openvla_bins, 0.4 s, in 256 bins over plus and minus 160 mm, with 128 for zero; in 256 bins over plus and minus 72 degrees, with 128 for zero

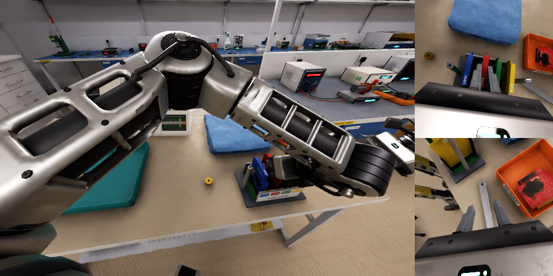R 456 91 438, -57 54 63, 23 -62 75, 42. L 194 74 404, -9 14 99, 99 -9 11, 11. Base. Head 16 40. Camera 442, 0 -76 -64

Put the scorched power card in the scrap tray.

128 128 128 128 128 128 98 128 139 138 128 128 128 0 128 128 128 128 128
